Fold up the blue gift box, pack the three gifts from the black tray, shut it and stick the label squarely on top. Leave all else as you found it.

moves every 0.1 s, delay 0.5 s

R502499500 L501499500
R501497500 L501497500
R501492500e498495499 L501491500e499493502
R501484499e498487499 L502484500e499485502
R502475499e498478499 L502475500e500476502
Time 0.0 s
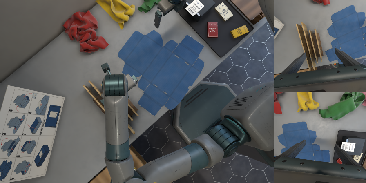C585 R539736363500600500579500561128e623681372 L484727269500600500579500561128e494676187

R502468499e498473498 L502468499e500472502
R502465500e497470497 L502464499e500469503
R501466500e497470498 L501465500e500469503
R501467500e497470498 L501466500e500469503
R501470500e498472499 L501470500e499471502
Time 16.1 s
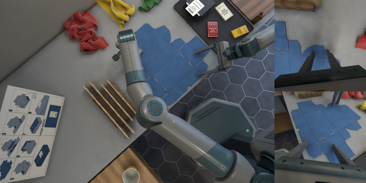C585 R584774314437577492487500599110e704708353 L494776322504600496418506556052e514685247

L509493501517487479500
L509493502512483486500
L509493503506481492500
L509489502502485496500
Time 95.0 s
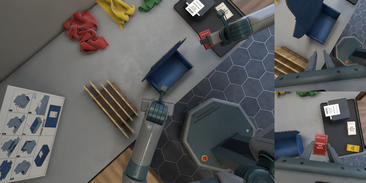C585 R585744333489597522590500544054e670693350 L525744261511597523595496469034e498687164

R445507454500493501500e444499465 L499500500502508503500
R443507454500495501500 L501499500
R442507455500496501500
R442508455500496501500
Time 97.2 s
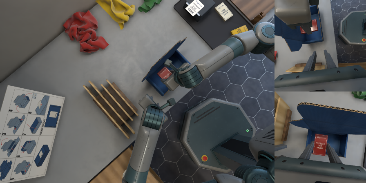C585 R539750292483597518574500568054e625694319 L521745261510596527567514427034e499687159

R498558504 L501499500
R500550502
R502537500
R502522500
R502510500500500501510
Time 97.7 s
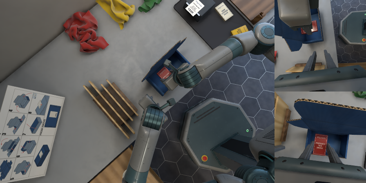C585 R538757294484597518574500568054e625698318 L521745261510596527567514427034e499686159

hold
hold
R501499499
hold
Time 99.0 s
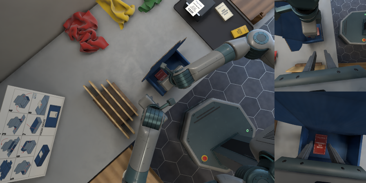C585 R537767294483597518573500568064e626701318 L521745261510596527567514427034e499686159

R558489539500501499500e549499541
R560491540500501499505e553499540
R560492541
R560492544500501499500
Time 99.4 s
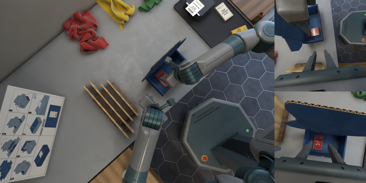C585 R542751298483597518573500568068e632693326 L521745261510596527567514427034e499686159

R558494550499502499500
R556496555
R554498561500503499500
R552499565500503500500
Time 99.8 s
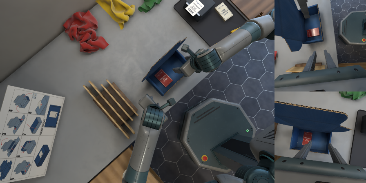C585 R560747310483597518573500568073e648693339 L521745261510596527567514427034e499686159

R551499567500503500500e563497519
R550499568500503500500
R550498568500503500500
R550499568500503499500
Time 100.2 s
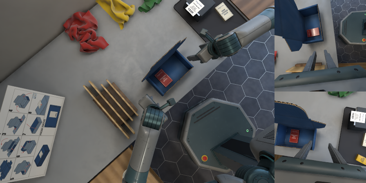C585 R577745325484597518574500567073e668693348 L521745261510596527567514427034e499686159

R550499569500503500500
R550499569501503500500
R551499569501503500500e548497502
R550500568501503500500e541494501
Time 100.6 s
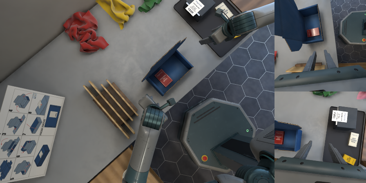C585 R593745346484597518576501565073e688693354 L521745261510596527567514427034e499686159

R547504563501503500500
R541509555501503500500
R529509538
R517506521
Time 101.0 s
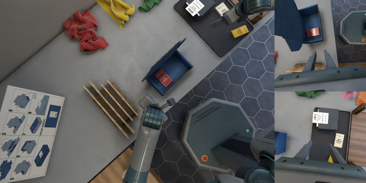C585 R608745368485597518578501562073e704692355 L521745261510596527567514427034e499686159

hold
hold
hold
hold
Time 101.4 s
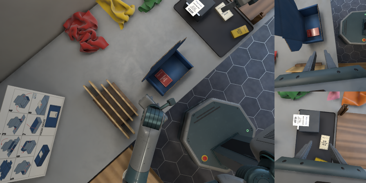C585 R622747387486597519580500560073e715692355 L521745261510596527567514427034e499686159

R502520497500501500500
R502541495
R503559494
R502564496500501500500
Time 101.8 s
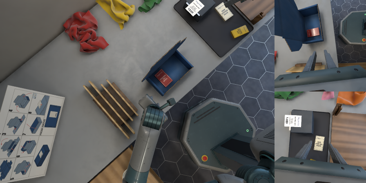C585 R624748390486597520581500559073e716692355 L521745261510596527567514427034e499686159

R502556497
R502544498e498520496
R502527499
hold
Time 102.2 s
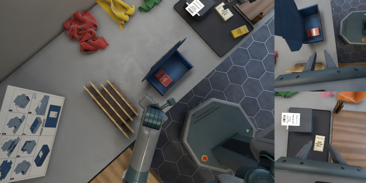C585 R625757389486597520581500559073e716697354 L521745261510596527567514427034e499686159

R501505499
hold
hold
R501499499500500500468
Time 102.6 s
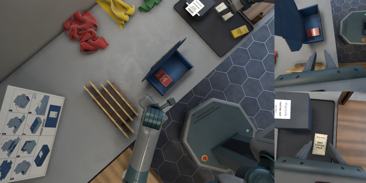C585 R625773389486597519581500558073e716704353 L521745261510596527567514427034e499686159

hold
hold
hold
hold
hold
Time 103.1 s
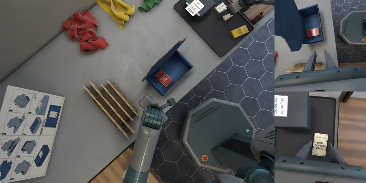C585 R625774389486597520581500558073e716705353 L521745261510596527567514427034e499686159

R501476500
R501452500500500501500
R500432500500499501500
R500427497
R494434490500498500500e493469505
R486445479e485471505
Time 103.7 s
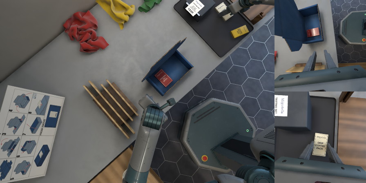C585 R625774389486597520581500558056e716705353 L521745261510596527567514427034e499686159

R473463462500498500500
R463479447500497500500
R455491436
R451497431500497500500
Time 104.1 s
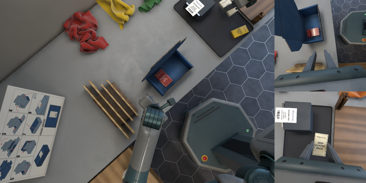C585 R625758389485597520581500559056e717698354 L521745261510596527567514427034e499686159

R449500428499497500500
R449501427499496500500e441503495
R449501427e438502492
R449501427500497500500e436501489
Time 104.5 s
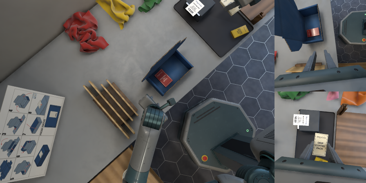C585 R616744377485597520580500561056e709691355 L521745261510596527567514427034e499686159

R449501427500497500500e433501485
R449501427500497500500
R448502429500496501500
R446504433
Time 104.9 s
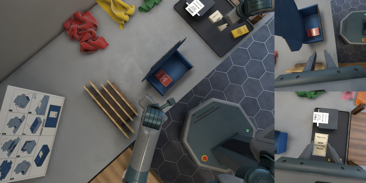C585 R602744358485597519578500563056e696692355 L521745261510596527567514427034e499686159

R444508441499497501500
R442510448
R440513453
R443513458500499501500e442503461
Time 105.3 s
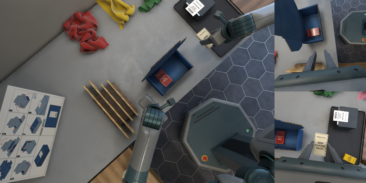C585 R583745333485597519576499565056e670692349 L521745261510596527567514427034e499686159

R458510470
hold
R491501494
R499499499
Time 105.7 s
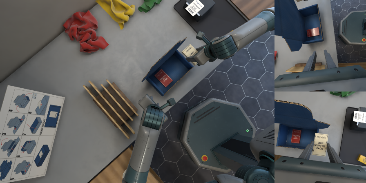C585 R566747315484597517574500568056e649694339 L521745261510596527567514427034e499686159

hold
hold
R498518502
R496538505501500500500
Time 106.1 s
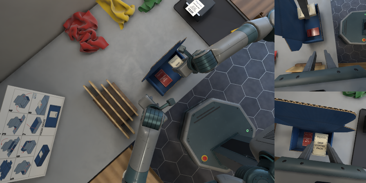C585 R553751306484597518573500568056e639694332 L521745261510596527567514427034e499686159

R497555505
R498557503
R500548501
R501537500
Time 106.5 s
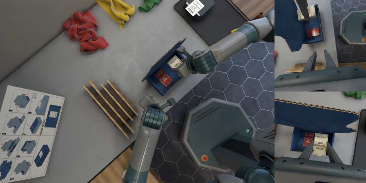C585 R552751306483597517573501568056e639695332 L521745261510596527567514427034e499686159

R501522499
R502511500500500500510
hold
hold
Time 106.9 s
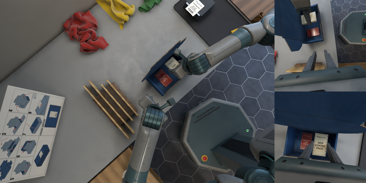C585 R551766307484597518573500568056e639705330 L521745261510596527567514427034e499686159

R501499499
hold
hold
hold
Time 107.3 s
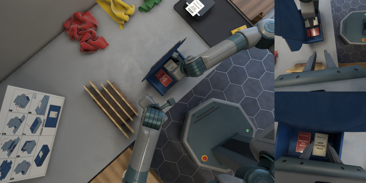C585 R551774307483597518573500568056e640708329 L521745261510596527567514427034e499686159

R501499500
hold
hold
hold
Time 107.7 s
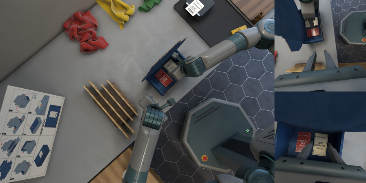C585 R551774307484597518573500568066e640709329 L521745261510596527567514427034e499686159

R501477500e496484502
R502455500
R503436501
R508433502500499500500
R520443509500497500500
R534457517500495500496
R549471526499493500500e545486533
R558480531499490500500e556491536
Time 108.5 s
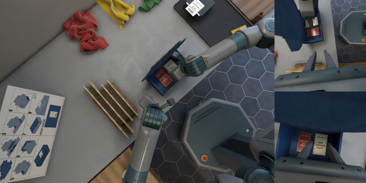C585 R551767307483597518573500568066e639702331 L521745261510596527567514427034e499686159

R564485535500486499500e565492537
R567490536500483499500e572496535
R570494538500478499500
R571497540500474499500
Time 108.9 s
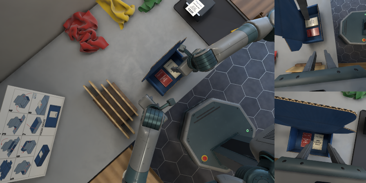C585 R557750310483597518571500570062e646695337 L521745261510596527567514427034e499686159

R573498542500471499500
R574499542500469499500
R574499542500469500500
R574499541500469500500
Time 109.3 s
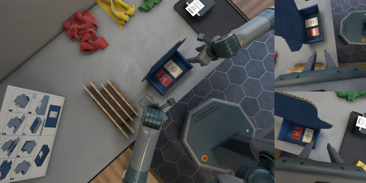C585 R573746319480597515562500579062e662693346 L521745261510596527567514427034e499686159

R575500542500469500500e588498498
R575500542500469499500e583494494
R575499542500468499500
R574500541500468500500
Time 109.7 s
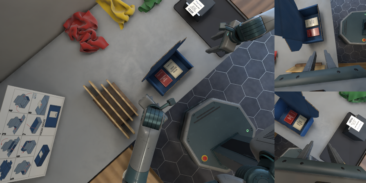C585 R598745334477597508532500595062e697693355 L521745261510596527567514427034e499686159

R568504539500469500500
R560510534500471500500
R542510523500479500500
hold
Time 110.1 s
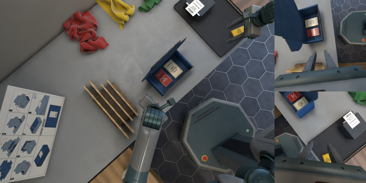C585 R618745345475597501504500600062e718693355 L521745261510596527567514427034e499686159

R510502504
hold
hold
hold
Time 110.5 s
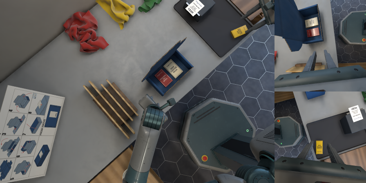C585 R642747359477597492467500594062e741693349 L521745261510596527567514427034e499686159

R501520497
R500541495
R500559495501499499500
R501564496e498525496
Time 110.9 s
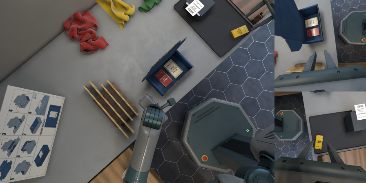C585 R645748361477597490461500592062e743693348 L521745261510596527567514427034e499686159

R501556497
R501544498
R501527498
hold
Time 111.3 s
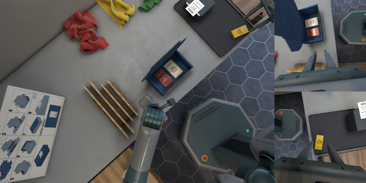C585 R645757360478597490461500592062e743697348 L521745261510596527567514427034e499686159

hold
R501505499500501500467
hold
hold
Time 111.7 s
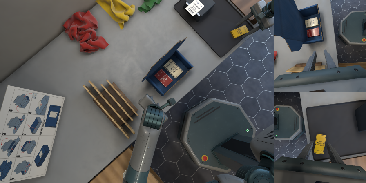C585 R645772359479597491460500592062e743702347 L521745261510596527567514427034e499686159

hold
hold
hold
R500482502
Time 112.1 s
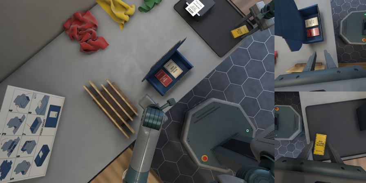C585 R645773359479597490460501592045e743703347 L521745261510596527567514427034e499686159

R500460502502502501500
R500438501501505501500
R500428498500508500500
R493433493500512500500
R482444488500516500500e484477509
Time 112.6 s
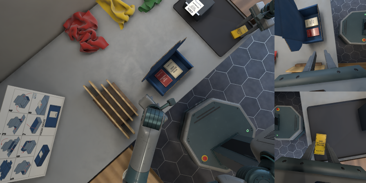C585 R645773359479597489460501592044e742703347 L521745261510596527567514427034e499686159

R465462479500520500500e467482513
R450477471500523500500
R438490464500526500500
R431496460500528501500
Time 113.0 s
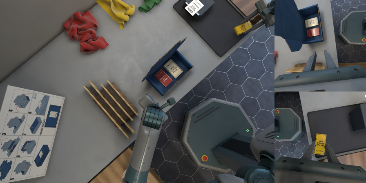C585 R645756359477597492465500594044e743696348 L521745261510596527567514427034e499686159

R428500457500529501500
R427501457500529501500
R427501456500529501500
R428501457500529501500
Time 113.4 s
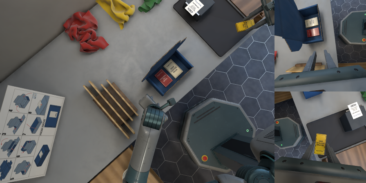C585 R637745354477597496483500599044e736691351 L521745261510596527567514427034e499686159

R428501457500529501500e407501489
R428501457500529501500e408500483
R429502457500528501500e408500476
R431503456500525501500e412500471
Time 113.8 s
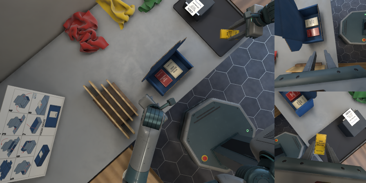C585 R612744341477597505517499599044e706692355 L521745261510596527567514427034e499686159

R434505457501521501500
R437507457501516501500
R440508457501512501500
R442510457500509501500
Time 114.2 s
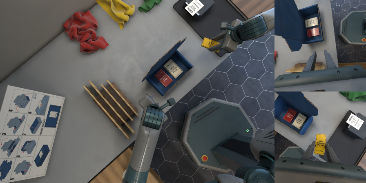C585 R589745328480597511547499588044e676692351 L521745261510596527567514427034e499686159

R443511457500508502500
R446511459500507502500
R460507470
hold
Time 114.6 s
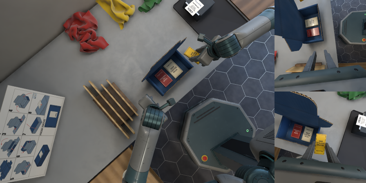C585 R567747315483597516565499576044e651693341 L521745261510596527567514427034e499686159

R492500494500501501500
hold
hold
hold
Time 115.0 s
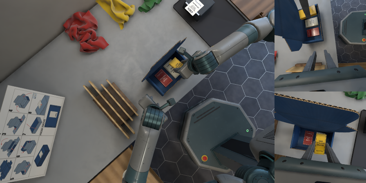C585 R549751302484597518572499569044e634695327 L521745261510596527567514427034e499686159

R498515502e498505497
R496530505
R496542506
R498543504
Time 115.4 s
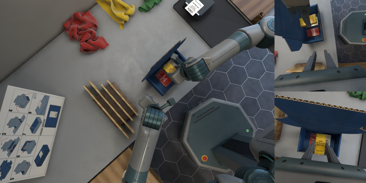C585 R546751299484597518573500568044e632695326 L521745261510596527567514427034e499686160

R500536501
R501527500
hold
R501507500500500500510
